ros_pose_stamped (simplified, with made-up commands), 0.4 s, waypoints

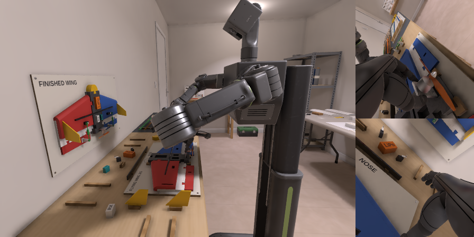R 463 -261 90, 0 0 -100, 100 0 0, 81, tips 13 -31 90, 18 109 90, 3 110 91, -11 110 88, -25 103 72. L 319 -49 78, 30 -7 -95, 0 100 -7, 15, tips 14 -19 104, 13 -56 105, 5 -38 53, -9 -36 47, -18 -35 43. Base. Camera 286 770 426, 8 -97 -23, -100 -8 -3
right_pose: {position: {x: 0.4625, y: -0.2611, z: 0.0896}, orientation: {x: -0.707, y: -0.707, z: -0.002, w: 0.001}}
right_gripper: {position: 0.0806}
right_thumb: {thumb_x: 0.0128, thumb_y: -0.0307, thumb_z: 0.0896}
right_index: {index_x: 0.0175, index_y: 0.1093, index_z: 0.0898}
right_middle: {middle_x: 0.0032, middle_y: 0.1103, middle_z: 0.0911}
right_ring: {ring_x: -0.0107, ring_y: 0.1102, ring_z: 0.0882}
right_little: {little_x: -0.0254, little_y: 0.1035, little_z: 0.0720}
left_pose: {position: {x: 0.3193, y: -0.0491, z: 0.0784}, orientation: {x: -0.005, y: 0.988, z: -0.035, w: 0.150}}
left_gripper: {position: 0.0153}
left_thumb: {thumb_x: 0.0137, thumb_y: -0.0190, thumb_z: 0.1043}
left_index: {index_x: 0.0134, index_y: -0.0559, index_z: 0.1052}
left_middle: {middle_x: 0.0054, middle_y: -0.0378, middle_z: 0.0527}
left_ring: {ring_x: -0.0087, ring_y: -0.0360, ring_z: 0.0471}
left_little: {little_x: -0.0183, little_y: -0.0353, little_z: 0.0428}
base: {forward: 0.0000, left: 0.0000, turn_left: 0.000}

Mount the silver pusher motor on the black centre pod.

right_pose: {position: {x: 0.4627, y: -0.2614, z: 0.0894}, orientation: {x: -0.707, y: -0.707, z: -0.002, w: 0.001}}
right_thumb: {thumb_x: 0.0128, thumb_y: -0.0305, thumb_z: 0.0897}
right_middle: {middle_x: 0.0032, middle_y: 0.1103, middle_z: 0.0909}
right_ring: {ring_x: -0.0106, ring_y: 0.1103, ring_z: 0.0881}
right_little: {little_x: -0.0260, little_y: 0.1049, little_z: 0.0697}
left_pose: {position: {x: 0.3199, y: -0.0538, z: 0.0701}, orientation: {x: 0.003, y: 0.988, z: 0.017, w: 0.152}}
left_gripper: {position: 0.0000}
left_thumb: {thumb_x: 0.0152, thumb_y: -0.0376, thumb_z: 0.0993}
left_index: {index_x: 0.0155, index_y: -0.0378, index_z: 0.0992}
left_middle: {middle_x: 0.0054, middle_y: -0.0378, middle_z: 0.0526}
left_ring: {ring_x: -0.0090, ring_y: -0.0355, ring_z: 0.0469}
left_little: {little_x: -0.0180, little_y: -0.0353, little_z: 0.0427}
base: {forward: 0.0000, left: 0.0001, turn_left: 0.000}
